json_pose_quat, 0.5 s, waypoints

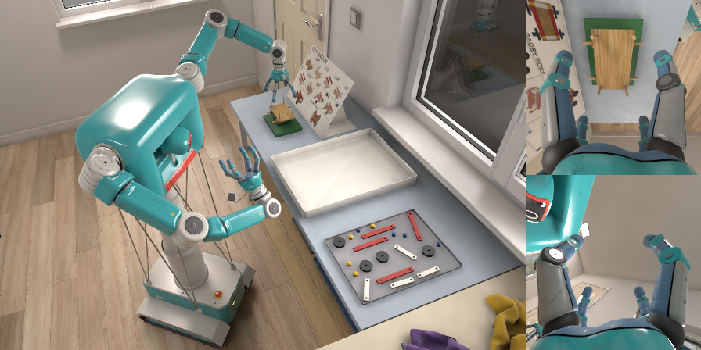R 352 -5 344, -56 21 80, 82 25 51, 104, tips 0 -59 123, 59 0 123, 0 59 123, -59 0 123. L 272 654 180, 0 0 -100, -6 -100 0, 126, tips 0 73 123, 73 0 123, 0 -73 123, -73 0 123. Base. Camera 851 -910 1203, -30 67 -68, 93 35 -6
{"right": {"position": [0.352, -0.005, 0.344], "rotation": [0.733, 0.100, -0.300, -0.603], "gripper": 0.104, "thumb": [0.000, -0.059, 0.123], "index": [0.059, 0.000, 0.123], "middle": [0.000, 0.059, 0.123], "ring": [-0.059, 0.000, 0.123]}, "left": {"position": [0.272, 0.654, 0.180], "rotation": [0.002, -1.000, 0.030, 0.002], "gripper": 0.126, "thumb": [0.000, 0.073, 0.123], "index": [0.073, 0.000, 0.123], "middle": [0.000, -0.073, 0.123], "ring": [-0.073, 0.000, 0.123]}, "base": [0.000, 0.000, 0.000]}

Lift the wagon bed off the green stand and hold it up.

{"right": {"position": [0.384, 0.000, 0.305], "rotation": [0.711, 0.007, -0.016, -0.703]}, "left": {"position": [0.272, 0.656, 0.169], "rotation": [0.004, -1.000, 0.030, 0.001]}}
